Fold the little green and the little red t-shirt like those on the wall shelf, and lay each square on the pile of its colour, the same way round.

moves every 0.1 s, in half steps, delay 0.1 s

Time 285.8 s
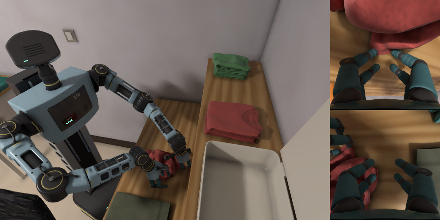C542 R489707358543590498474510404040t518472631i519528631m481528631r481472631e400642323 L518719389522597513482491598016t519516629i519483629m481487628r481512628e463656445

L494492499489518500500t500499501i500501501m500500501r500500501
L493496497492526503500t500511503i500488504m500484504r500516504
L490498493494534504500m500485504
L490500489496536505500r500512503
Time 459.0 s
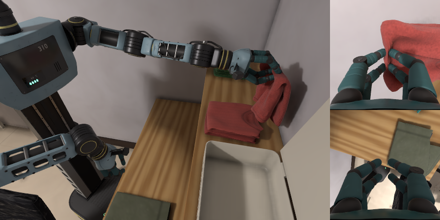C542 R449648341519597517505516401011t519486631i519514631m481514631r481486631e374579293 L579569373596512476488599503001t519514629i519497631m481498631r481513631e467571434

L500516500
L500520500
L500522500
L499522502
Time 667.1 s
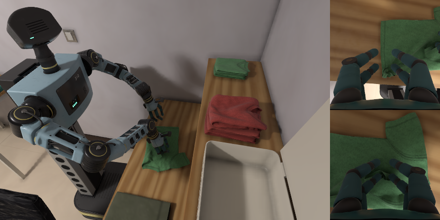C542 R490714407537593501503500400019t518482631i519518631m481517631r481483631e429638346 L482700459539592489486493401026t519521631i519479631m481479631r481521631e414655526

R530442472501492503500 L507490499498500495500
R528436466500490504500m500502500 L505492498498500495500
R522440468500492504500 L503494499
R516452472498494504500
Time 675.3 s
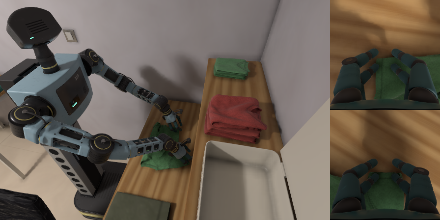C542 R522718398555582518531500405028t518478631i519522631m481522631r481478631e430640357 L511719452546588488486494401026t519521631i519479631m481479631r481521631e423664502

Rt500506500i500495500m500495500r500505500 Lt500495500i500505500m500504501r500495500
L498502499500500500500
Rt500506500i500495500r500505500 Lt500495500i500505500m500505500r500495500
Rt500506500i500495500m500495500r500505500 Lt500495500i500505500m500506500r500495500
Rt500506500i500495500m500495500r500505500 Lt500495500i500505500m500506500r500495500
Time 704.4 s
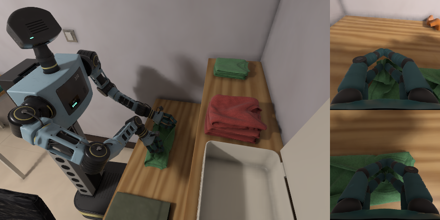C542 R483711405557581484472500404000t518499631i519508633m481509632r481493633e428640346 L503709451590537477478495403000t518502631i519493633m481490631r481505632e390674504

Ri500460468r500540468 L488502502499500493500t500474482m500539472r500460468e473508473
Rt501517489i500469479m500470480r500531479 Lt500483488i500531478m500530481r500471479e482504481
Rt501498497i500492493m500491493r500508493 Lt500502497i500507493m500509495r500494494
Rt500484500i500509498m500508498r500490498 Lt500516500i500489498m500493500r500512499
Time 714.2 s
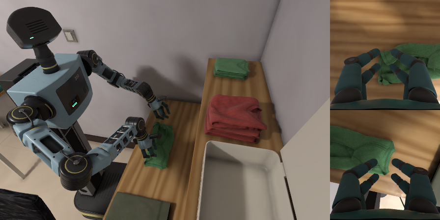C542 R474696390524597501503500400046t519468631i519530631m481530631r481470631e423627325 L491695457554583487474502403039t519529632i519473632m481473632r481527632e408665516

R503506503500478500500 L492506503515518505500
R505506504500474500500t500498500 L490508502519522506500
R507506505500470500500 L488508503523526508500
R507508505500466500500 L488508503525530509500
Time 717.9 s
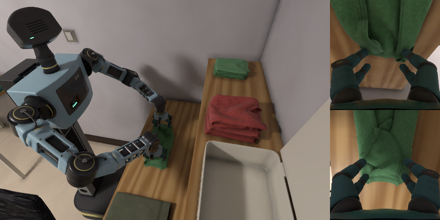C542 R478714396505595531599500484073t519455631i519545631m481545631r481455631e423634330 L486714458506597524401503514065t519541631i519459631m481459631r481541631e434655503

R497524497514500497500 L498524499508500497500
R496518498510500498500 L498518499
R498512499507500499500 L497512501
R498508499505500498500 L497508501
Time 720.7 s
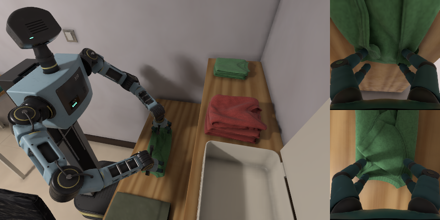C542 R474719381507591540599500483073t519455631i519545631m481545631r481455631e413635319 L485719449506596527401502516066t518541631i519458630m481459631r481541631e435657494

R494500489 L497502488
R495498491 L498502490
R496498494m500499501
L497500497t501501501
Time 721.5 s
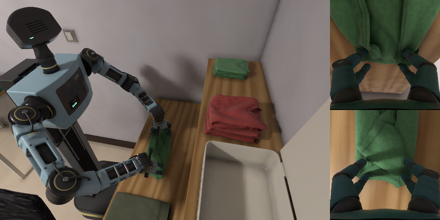C542 R473718379507591540598500483073t519455631i519545631m481545631r481455631e412635318 L485719447507596527401502516066t519541631i519459631m481459631r481541631e435658493

R497472501500504500500 L496474505495496496500e501492518
R499466502500504500500 L494468504493494495500
R497464501500506500500t500505500i500494500m500495500r500506500 L493466506492492494500t499495500i500505500m500506500r500494500
R498462499500510500500t500511500i500488500m500489500r500512500 L491464505491488492500t499489500i500511500m500512500r500488500
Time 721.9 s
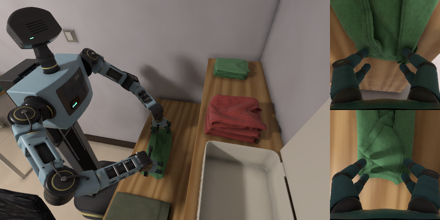C542 R473714379508591540598500480073t519455631i519545631m481544632r481455631e412631316 L484715447509597524401505513066t519541631i519459631m481459631r481541631e435657497

R500458496500516500500t500511500i500489500r500511500 L490464509488482488500t499489500i500511500m500512500r500488500
R498452490500522500500t500507499i500489499m500489499r500511499 L484462513485474485500t500495499i500508499m500508499r500492499
R497448488500526500500t500503500i500497500m500497500r500503500 L480462515480468480500t500484495i500525493m500525493r500475493
R496448485500530500500t500509499i500486498m500487498r500513498 L478462516478466480500t500494499i500509499m500508499r500492499
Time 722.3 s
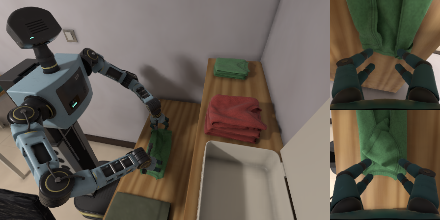C542 R473707378512591539596499471049t519467631i519532631m481533631r481468631e409628312 L483709449513598518401513502043t518530631i519471631m481472631r481529631e432657504

R496454485500530500500t500500501i500501500m500501500r500499500 L480466515478466480500t500486497i500520494m500519495r500481495
R497462486500524500500t500498500 L484472513483472484500t500506502i500490502m500489503r500510503
R498472488502518501500r500494501 L487480510488478488500
Li500486503
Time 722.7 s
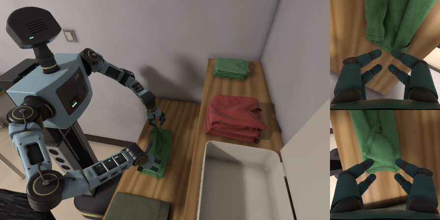C542 R473699375518591536590499456046t519468631i519531631m481531631r481469631e406625309 L480703451522597509405523482024t518522630i519482629m481482629r481518629e426658510

R499492497500506500500 L497496503497494497500
L497498501
hold
R497498501500500500500 Lr500501500
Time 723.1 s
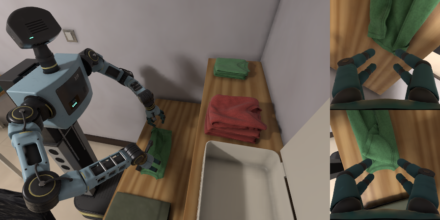C542 R473698375520591536588500453049t519467631i519532631m481533631r481467631e406624309 L479702451524597508406525477039t518528631i519472631m481472631r481527631e426658511

hold
hold
L499500502
R498500504 L498500504
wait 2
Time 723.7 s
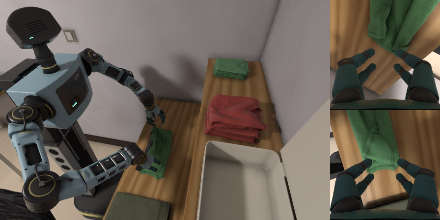C542 R473698375519591536588500453049t519467631i519532631m481533631r481467631e406624309 L479702451524597508406525477040t518528631i519472631m481472631r481528631e425658511

R497498501
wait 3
R502498505t500511500i500490500m500490500r500510500 L497500501498498499500t500496500i500504500m500505500r500495500
R504498511500502500500t500507499i500489499m500489498r500511498 L496500500497494497500
R508496521500506500500t500503500i500497500m500496500r500504500 L494498499493490495500t500496500i500504500
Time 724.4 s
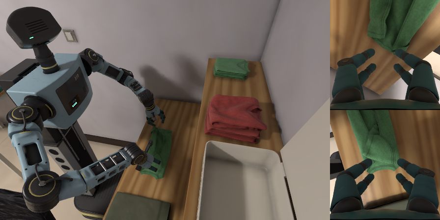C542 R473698375519591536588500453040t519472631i519528631m481529631r481471631e406624309 L479702451524597508406525477036t518526631i519474631m481474631r481526631e425658511

R513496530501508498500t500502500i500498500m500498500r500502500 L492498499491486492500i500504500m500505499r500496499
R518494538503510499500t500512497i500485496m500484496r500516496 L490498498487482490500t500490497i500515496m500516495r500484495
R523494547503512497500t500504500i500497500m500497500r500503500 L490498498484478487500t500497499i500505499m500505499r500495499
R526494555503516497500t500508498i500487497m500487497r500513497 L487498499481476483500t500501501i500498501m500496501r500503501
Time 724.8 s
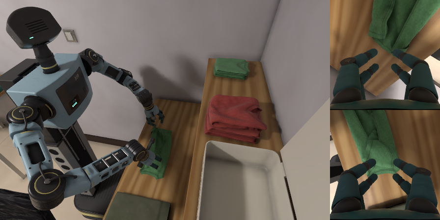C542 R476697380521591536586500449022t519480630i519519629m481519630r481482630e410625312 L478702451528596505410528467020t518519629i519483629m481484629r481516629e422660513

R528494562503518497500t500496502i500505502m500505502r500495502 L486496498479472482500
R530492566502518496500 L485496500477470482500e466506522
R531492570502518496500m500507502r500493502 L484496497476468481500e466506522
R533492571502520496500 L484498497476468479500
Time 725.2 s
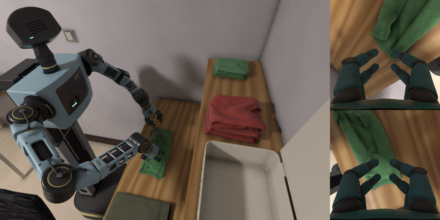C542 R481697390526590535580500440026t519478631i519520631m481520631r481480631e417627319 L476702450537593499420532450027t518522631i519478631m481478631r481522631e416661517

R531494570504520495500 L486498498476468479500
R529494569504520495500 L486498498476470479500
R525494568503518497500 L487498499477470482500
R522494564503518497500 L488498497477472482500
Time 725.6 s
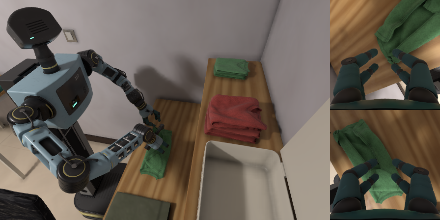C542 R487696402531589533573500432029t519477631i519522631m481522631r481478631e423629327 L474701450549587494435532431028t518522631i519478631m481477631r481522631e409662519

R520496559502516496500 L492498499479474482500
R517498555502516496500 L494500499481476483500
R514500552501516498500 L496502500481478483500
R512504553503516499500 L496502500481478483500
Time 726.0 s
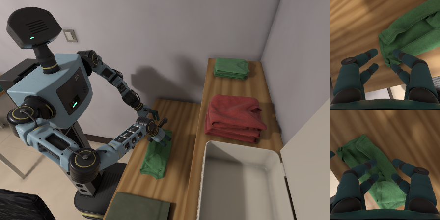C542 R491695412535588531566500425029t519477631i519522631m481522631r481478631e428631335 L474701450558581492449529419028t518522631i519478631m481477631r481522631e403664520

R512506553501516498500 L496504500479476482500
R512508553501518498500 L496506500477476482500
R512510553501518498500 L496508500477476482500
R512514553501518498500 L495510502477476482500
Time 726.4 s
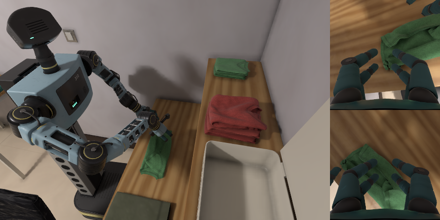C542 R493697421538588528558500419029t519477631i519522631m481522631r481478631e431633345 L473702450567574491463522410028t518522631i519478631m481477631r481522631e396665520

R513516551502518496500 L495510502477476482500
R512518549502516496500 L493512501477478483500e466506494
R510520548501516498500 L494512499479478484500e466506492
R509520545501514498500 L496514500480480485500
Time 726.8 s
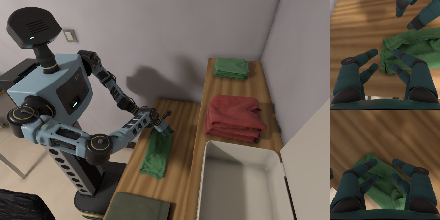C542 R496700430541588524550500413029t519477631i519522631m481522631r481478631e432635355 L473704450575566492478513403028t518522631i519478631m481477631r481522631e390666519

R510522542501514498500 L496516500482482486500
R508522536499512497500 L496516498484484487500
R507524534499510497500 L496518498487488490500e466512479
R505524528 L499516497491490492500e467512475
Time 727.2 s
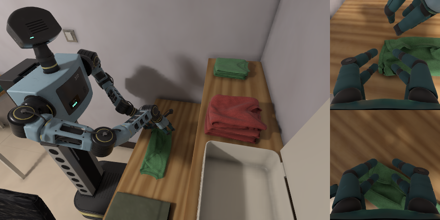C542 R498704437543588521543500410029t519477631i519522631m481522631r481478631e432637365 L473706450581558493489504401028t518522631i519478631m481477631r481522631e385668516

R503524523501504498500 L498518499493494495500e469512476
R501528518 L499520497e475510476
R500532515500502500500 L500524496e480510476
R499536513 L500528496e484510476
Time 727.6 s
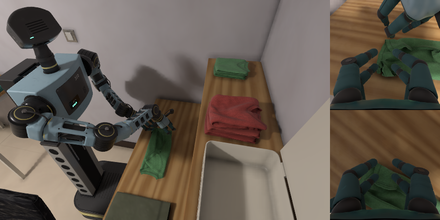C542 R499708441544587520541500409029t519477631i519522631m481522631r481478631e431639371 L473710450583556494493500400028t518522631i519478631m481477631r481522631e380670512

R497538512 L500530496e485510474
R494538508 L502528496e486508477
R495532507 L502524496e486508477
R495526502 L499520497e486506477
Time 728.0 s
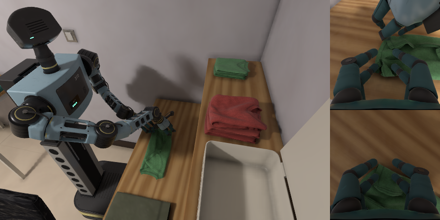C542 R499715443544588519540500408029t519477631i519522631m481522631r481478631e429641376 L474715450583556494493500400028t518522631i519478631m481477631r481522631e377671508

R496518498 L499516497e485506480
R498512499 L496512498
R498508499
R498506499 L498506499
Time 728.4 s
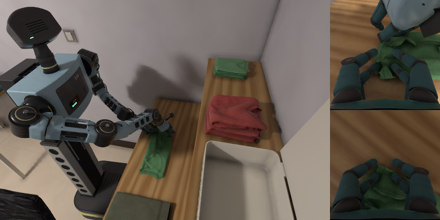C542 R498718443544588519540500409029t519477631i519522631m481522631r481478631e428642378 L474717450583556494493500400028t518522631i519478631m481477631r481522631e375672506

Rt500506500i500495500m500495500r500505500 Lt500495500i500505500m500504500r500496500e492502488
R499504497 L499504497
Rt500506500i500495500m500495500 L498504495t500495500i500505500m500504500
R500504496t500506500i500495500m500495500r500505500 Lt500495500i500505500m500505500r500496500
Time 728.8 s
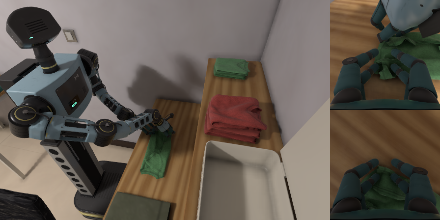C542 R498718444544588519540500409020t519482631i519518631m481519631r481481631e428642378 L474717449583556494493500400020t518518631i519482631m481479631r481520631e374672504

R501504494t500506500i500495500m500495500 L498504495t500495500i500505500r500496500
Rt500506500i500495500m500495500r500505500 Lt500495500i500505500m500505500r500496500
Rt500506500i500495500m500494500 L498504495t500495500i500505500m500505500r500496500
Rt500506500i500495500m500494500r500504500 Lt500495500i500505500m500506500r500495500
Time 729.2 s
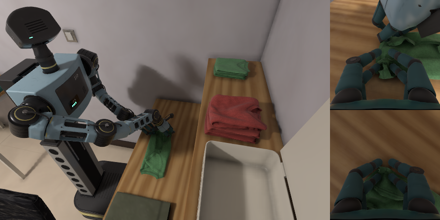C542 R498718443544588520540500409007t519489631i519513631m481514631r481484631e428642378 L474717449583556494493500400009t518512631i519487631m481482631r481518631e374672504

R501504494t500506500i500495500m500494500r500504500 L498504495t500495500i500505500m500506500
Rt500506499i500495500m500494499r500499500 Lt500495500i500505500m500507499r500501500
Rt500506499i500495500m500494499 L498504495t500495500i500505500m500507499r500501500
Ri500494500m500494500 Lt500495500i500505500m500507499
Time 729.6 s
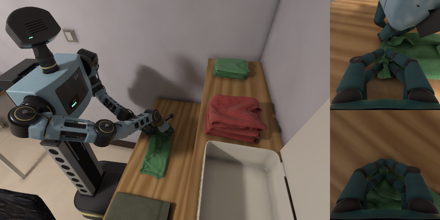C542 R498718443544588520540500409000t519496632i519509632m481508631r481486631e428642378 L474717448583556494493500400000t518506631i519492631m481486632r481517631e374672503

R500502496i500493499m500495500 Lt500494499i500506499m500507499
Rt500504499i500492499m500495500r500498501 L497504497i500507499m500507499
Rt500506497i500491496m500494497r500504499 Lt500495499i500508499m500507499
Rt500515492i500479488m500483490r500517493 Lm500507499
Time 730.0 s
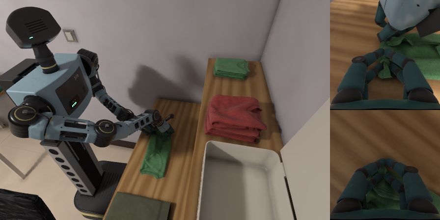C542 R498718443544588519540500409000t519496632i519508633m481504632r481484631e428642377 L474717448583556494493500400000t518505632i519492633m481490632r481517631e374672503

Rt500523486i500466477m500471479r500530484 Lm500507499
Rt500528481i500460468m500465471r500537476 Lt500495498i500508497m500503499r500499500
Lt500488494i500518491m500513494r500489496
Lt500479488i500531481m500525485r500476489
Lt500471481i500541468m500536474r500465479
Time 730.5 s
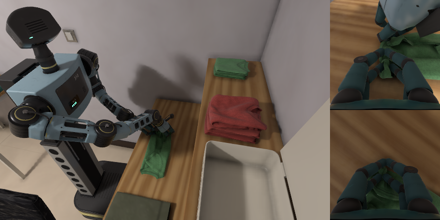C542 R498719443544588519540500409000t519498631i519507632m481502631r481486630e428642377 L474717448583556494493500400000t518504633i519494634m481494631r481515630e374672503

Lt500471480i500543465m500535472r500464477
Lt500471480m500535472
hold
R499500497
R499496497 L496498498
R500490496 L497492497
R498482495 L498486495
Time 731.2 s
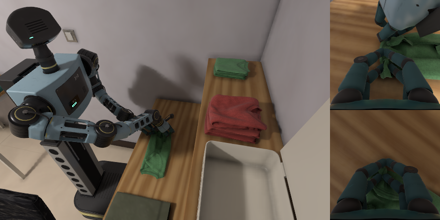C542 R498718442544588519540500409000t519498631i519507632m481502631r481486630e429642377 L473717448583556494493500400000t518503632i519494634m481495631r481513630e374672503

R499476493 L496478494
R497472492 L497472492
R498468488 L496468489
R496464483 L498464484500502500500
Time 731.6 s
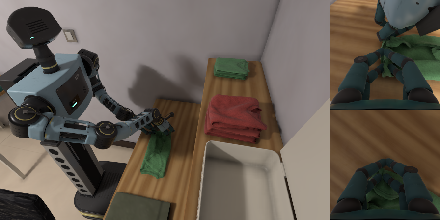C542 R498714441544588519540500409000t519498631i519507632m481502631r481486630e430641373 L473713446583556494493500400000t518503632i519494634m481495631r481513630e373672503

R497460477500498500500 L497460477501504503500
R496458470 L496458470500506504500
R496460470 L496460470500508504500e519506497
R496466474502498501500 L496466474e519504497
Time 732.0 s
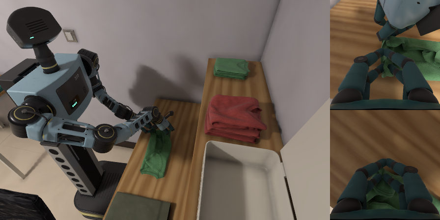C542 R498707437544587520541499409000t519498631i519507632m481502631r481486630e432638366 L473706442581558492490500401000t518503632i519494634m481495631r481513630e375673502

R495476481 L497476481501506503500
R496486489500498500500
L498494495
L496498498500500500500
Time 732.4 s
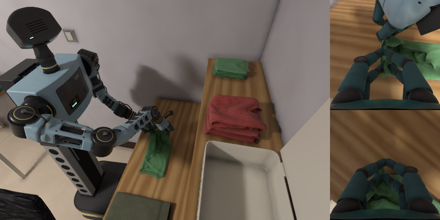C542 R498704435544587520542500409000t519498631i519507632m481502631r481486630e432637362 L473704440580559490487500401000t518503632i519494634m481495631r481513630e377673502

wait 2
L498498499
hold
L499498497
R499500497 L499498497
L499498497
hold
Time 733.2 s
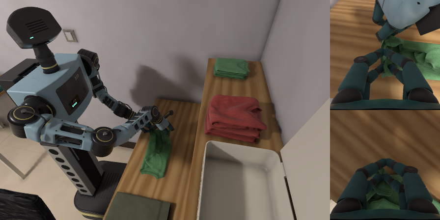C542 R498704435544587520542500409000t519498631i519507632m481502631r481486630e432637362 L473703440580559490488500401000t518503632i519494634m481495631r481513630e377673502

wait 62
L499498497
R496490489500498500500 L496492489500504500500
R494484478 L494484478501506503500
R492476464500496500500 L494476465500510504500
R491474455502494501500 L494474454501512507500
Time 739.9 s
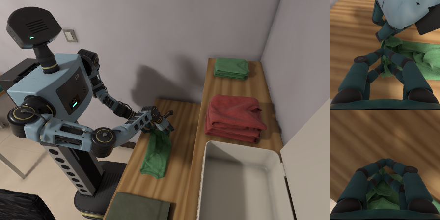C542 R498703433544587520543500410000t519498631i519507632m481502631r481486630e432636358 L472702438580559488486500401000t518503632i519494634m481495631r481513630e378674500

R491476450502492501500 L494476449502512505500
R493482451504492502500 L493482451502512505500
R493486451507492503500 L492484453500510504500
R492488453510492507500 L491488455500510504500e523508477
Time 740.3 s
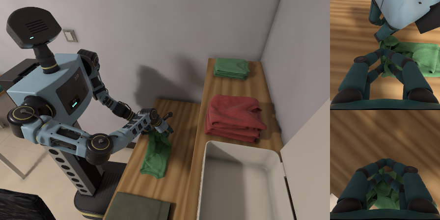C542 R496699425543587524547501412000t519498631i519507632m481502631r481486630e431634348 L472698430577562484479500402000t518503632i519494634m481495630r481513630e381675496

R492490453512492507500 L493488456500510504500
R494490454512492507500 L494490454500510504500
R494494454512492507500 L493492456500510504500
R493496456512492507500 L493494456500508504500
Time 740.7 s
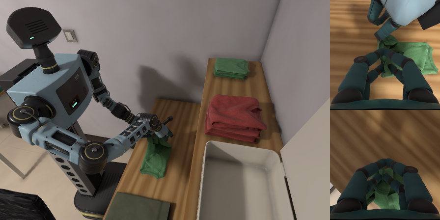C542 R495698417538587531550509414000t519498631i519507632m481502631r481486630e428634339 L471697422574564480474500403000t518503632i519494634m481496630r481513630e384677491

R493498456510494507500 L492498457503508503500
R495502456508496506500 L492502457502510505500
R494506458508496506500 L494506458500510504500
R493510460507496505500 L494508458500510504500
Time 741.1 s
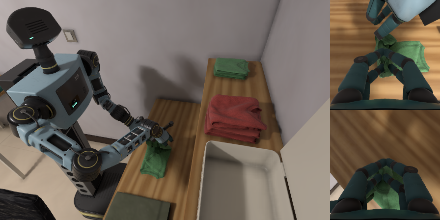C542 R495698410534586538553516417000t519498631i519507632m481502631r481486630e425634333 L470697414571567477469500405000t518503632i519494634m481496630r481513630e386677486

R493512460507496503500 L493512460500510504500e519500482
R495514461507496505500 L494514463500510504500
R494516465507496505500 L495516467501510503500
R495518467507496505500 L494518469501510503500
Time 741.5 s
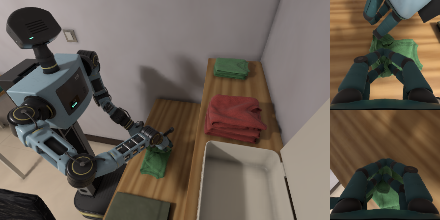C542 R494700403530586542554521419000t519498631i519507632m481502630r481486630e422635329 L469699407568568474464500407000t518503632i519494634m481496630r481513630e389677483

R495520472507498505500 L493518471501508503500
R495522472505498504500 L494522473501508503500
R496524474505498504500 L494524473501508503500
R496528474504498506500 L496528474501508503500
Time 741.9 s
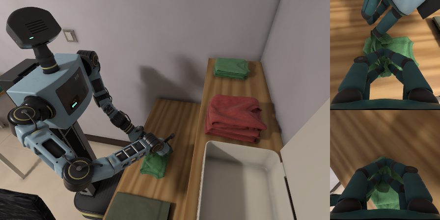C542 R493704398527585545555525420000t519498631i519507632m481502630r481486630e420636327 L468703402566570471460500409000t518503632i519494634m481496630r481513630e390677481

R495530476506498507500 L495528476499508502500
R496528479 L495526481499506502500
R496522485503498503500 L495520487500506500500
R498514490 L495516491
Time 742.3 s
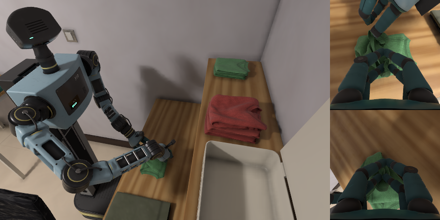C542 R493709394524584548555529422000t519498631i519507632m481502630r481486630e419639327 L468708398564570469456500410000t518503632i519494634m481496630r481513630e391677479

R498506495 L498508495
hold
R497500501500500500500
hold
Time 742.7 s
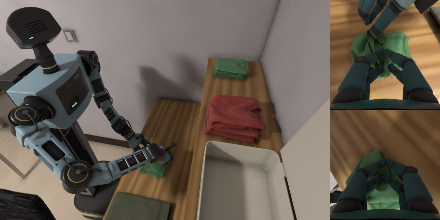C542 R493710393523584549555530422000t519498631i519507632m481502630r481486630e418639327 L468709397563570468455500411000t518503632i519494634m481496630r481513630e391677479

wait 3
L497500503
R498498504
L498500504
hold
hold
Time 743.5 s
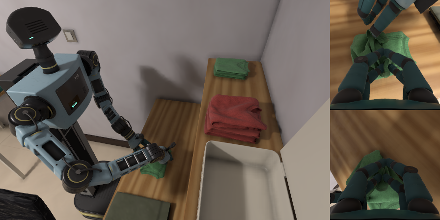C542 R493710393523584549555530422000t519498631i519507632m481502630r481486630e419639327 L468709397563570468455500411000t518503632i519494634m481496630r481513630e391677479

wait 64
R498500499497504501500 L496500500
R497502497493506501500 L496502500500502500500
R497506492487512501500 L493506497
R498508490481516498500 L492510494498504499500
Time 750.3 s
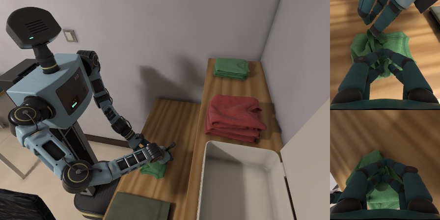C542 R492710392524585546553529420000t519498631i519507632m481502630r481486630e419638327 L467710397563570468454500411000t518503632i519494634m481496630r481513630e391677479

R497512488478520499500 L490510493498504499500
R497512488478522499500 L492510494499504497500
R497510488480518500500 L492510494499504497500e507500505
R498508490485514500500t500526482i500461469m500466472r500536477 L494510493t500472481i500542466m500534473r500466478
